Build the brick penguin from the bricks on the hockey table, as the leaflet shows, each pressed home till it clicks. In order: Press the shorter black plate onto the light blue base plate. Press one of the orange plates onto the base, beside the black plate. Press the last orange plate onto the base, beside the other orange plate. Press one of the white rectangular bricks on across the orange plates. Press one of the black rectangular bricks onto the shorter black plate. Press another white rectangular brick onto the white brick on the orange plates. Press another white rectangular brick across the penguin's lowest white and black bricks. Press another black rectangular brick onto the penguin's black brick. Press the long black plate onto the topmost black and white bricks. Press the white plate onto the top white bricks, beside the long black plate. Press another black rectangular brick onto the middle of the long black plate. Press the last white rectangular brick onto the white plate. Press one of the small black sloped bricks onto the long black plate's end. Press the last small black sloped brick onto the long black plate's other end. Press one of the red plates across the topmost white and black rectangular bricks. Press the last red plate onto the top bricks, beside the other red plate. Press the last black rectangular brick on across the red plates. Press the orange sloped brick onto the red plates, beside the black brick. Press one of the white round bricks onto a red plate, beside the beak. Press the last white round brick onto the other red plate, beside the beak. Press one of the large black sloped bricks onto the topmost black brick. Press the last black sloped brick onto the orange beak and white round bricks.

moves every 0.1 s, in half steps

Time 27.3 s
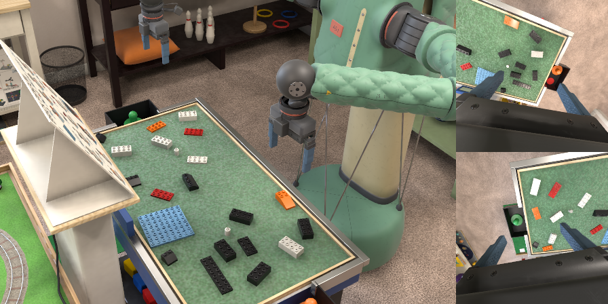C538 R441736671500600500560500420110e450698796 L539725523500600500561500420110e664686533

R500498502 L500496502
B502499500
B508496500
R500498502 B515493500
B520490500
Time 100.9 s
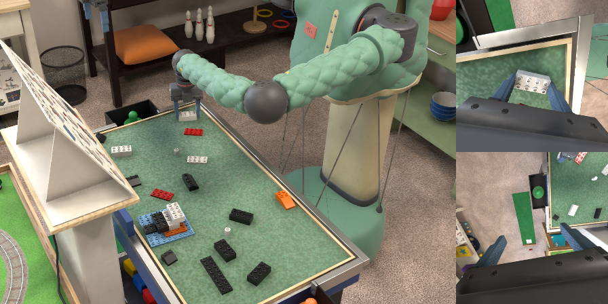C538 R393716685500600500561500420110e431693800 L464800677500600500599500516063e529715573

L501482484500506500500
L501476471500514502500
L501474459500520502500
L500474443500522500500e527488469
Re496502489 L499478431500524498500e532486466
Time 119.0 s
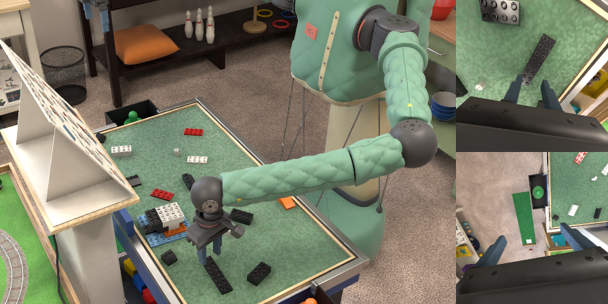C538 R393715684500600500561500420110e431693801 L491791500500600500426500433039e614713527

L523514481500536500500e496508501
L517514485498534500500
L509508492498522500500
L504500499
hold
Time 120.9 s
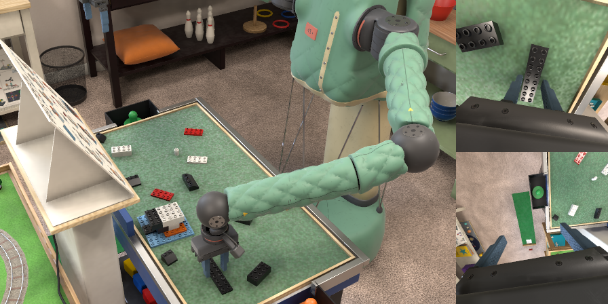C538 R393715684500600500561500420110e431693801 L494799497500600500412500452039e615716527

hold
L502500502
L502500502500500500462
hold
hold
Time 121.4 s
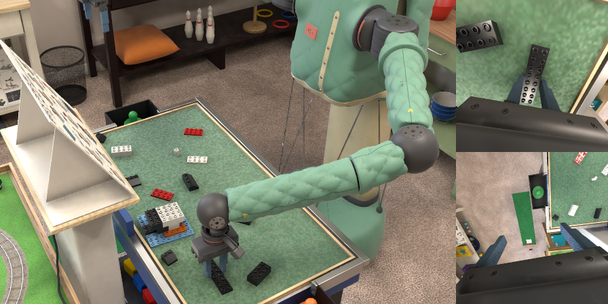C538 R393715684500600500561500420110e431693801 L494800497500600500412500452025e615717527

hold
hold
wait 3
L497486505
L490474512
L482460522
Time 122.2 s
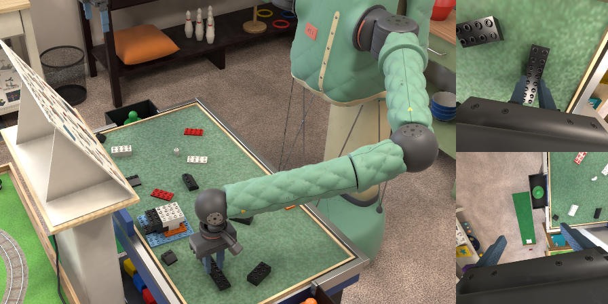C538 R393715684500600500561500420110e431693801 L492797499500600500412500452024e615716527

L473450531500502500500e464482505
L461444544
L451446554500502500500
L439456566500504500500
L434470573e424494516
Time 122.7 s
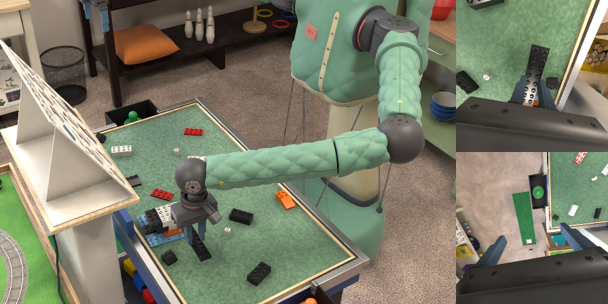C538 R393715684500600500561500420110e431694801 L479784513500600500411500455024e606711528

L430474574e416492520
L429474576500502500500e413498522
Re495504487 L432478574e419502523
L437482569500502502500e419502525
L448494559e431508525
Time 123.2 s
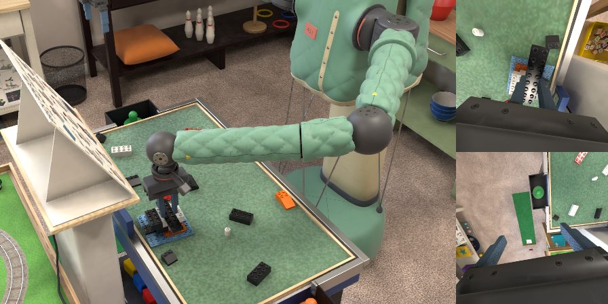C538 R393715685500600500561500420110e431693801 L460779533500600500410500456024e588708533

L458498546500502502500e439508522
L472510534
L478510524500502500500
L492522514500502500500
L497518507
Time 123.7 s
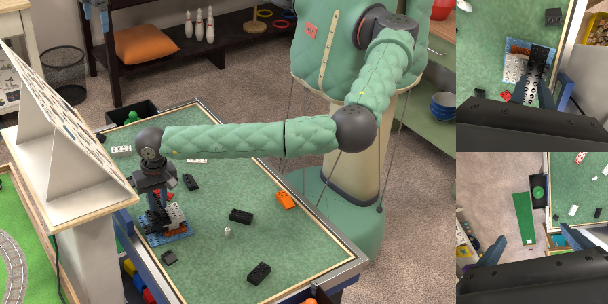C538 R393716685500600500561500420110e431693801 L453783540500600500410500457024e580709536

L502514502
L502508500
L502502500
hold
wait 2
L504498499
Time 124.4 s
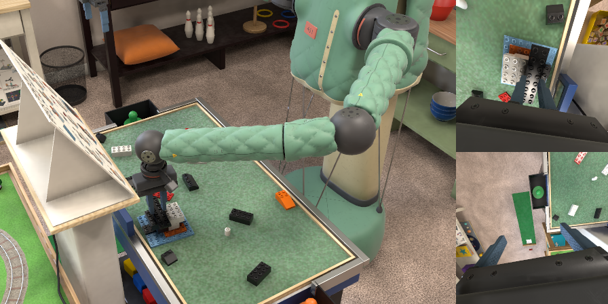C538 R393715685500600500561500420110e431693801 L453785540500600500410500457024e579711536

hold
L504498497
L504496499
hold
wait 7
L502498500
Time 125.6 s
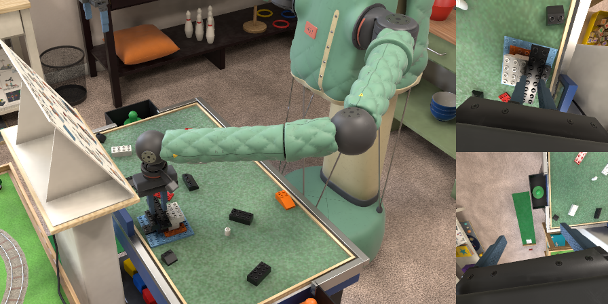C538 R393715685500600500561500420110e431693801 L453786540500600500410500457024e579711536

L502500498
hold
L502502500
L504508501
L504512501
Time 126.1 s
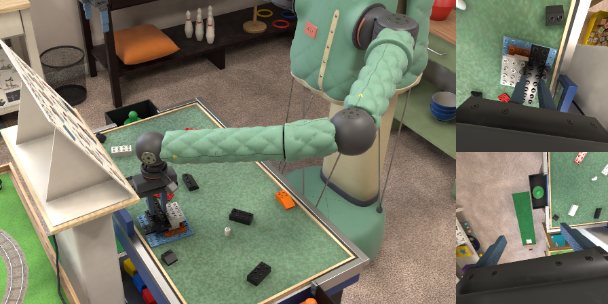C538 R393715685500600500561500420110e431692801 L453786540500600500410500457024e579711536

L504520499
L502526500
hold
hold
L504522499
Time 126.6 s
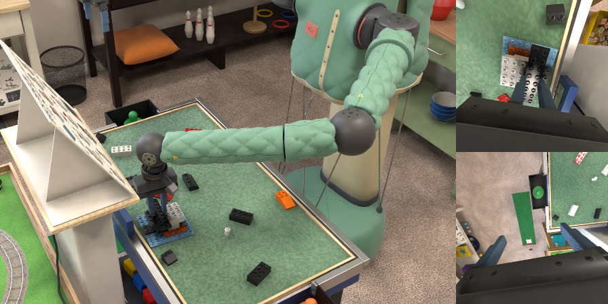C538 R393715685500600500561500420110e431693800 L453787540500600500410499457024e579712536

hold
hold
L504510499
L502500500500500500510
L502496500
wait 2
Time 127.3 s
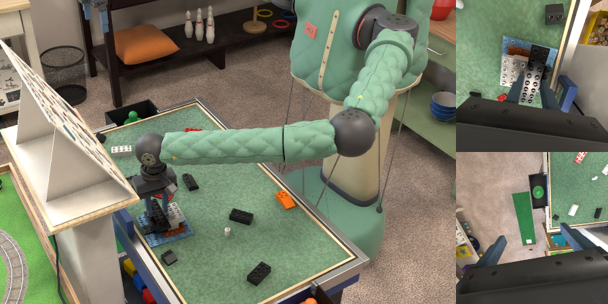C538 R392716684500600500560500420110e431693801 L453787540500600500410500457034e579712536

L504494501
L504486501
L504480499
L506486497
L505494495
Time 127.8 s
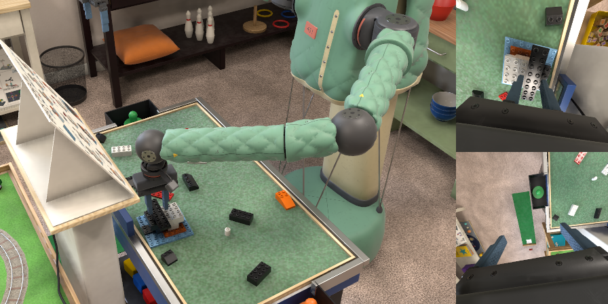C538 R393715685500600500561500420110e431693801 L453785539500600500410499457034e580711536

L505496495
hold
hold
L502498502500500500479
hold
